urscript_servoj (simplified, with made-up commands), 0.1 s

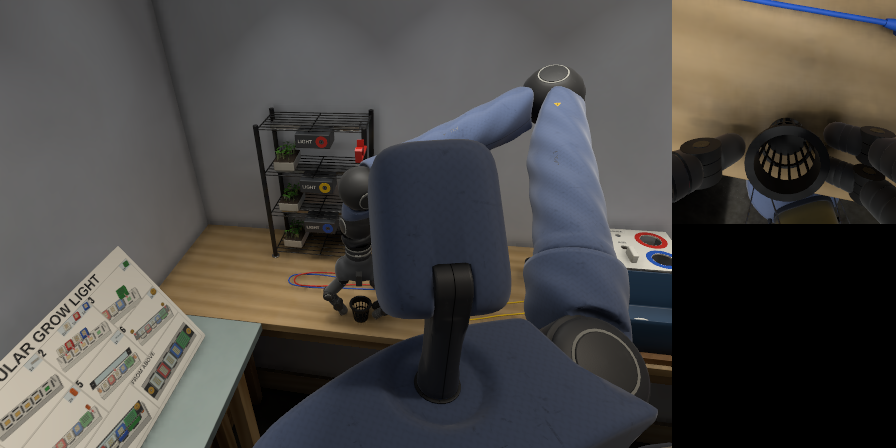R joints 118 38 -117 131 -69 11 -66, 576 -156 27, 0 0 -100, -41 -91 0, 59, tips 0 -42 168, 15 40 169, -15 40 169. Torso joints 576. Base. Camera -164 170 820, 78 -29 -55, -38 -92 -5
servoj([2.0642, 0.6564, -2.0355, 2.2853, -1.2083, 0.1906, -1.1447])
rq_move(156)
set_thumb([0.000, -0.042, 0.168])
set_index([0.015, 0.040, 0.169])
set_middle([-0.015, 0.040, 0.169])
set_torso([0.576])
set_base([0.000, 0.000, 0.0000])

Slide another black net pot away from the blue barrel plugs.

rq_move(167)
set_thumb([0.000, -0.039, 0.164])
set_index([0.015, 0.035, 0.162])
set_middle([-0.015, 0.036, 0.162])
set_base([0.000, 0.000, -0.0001])
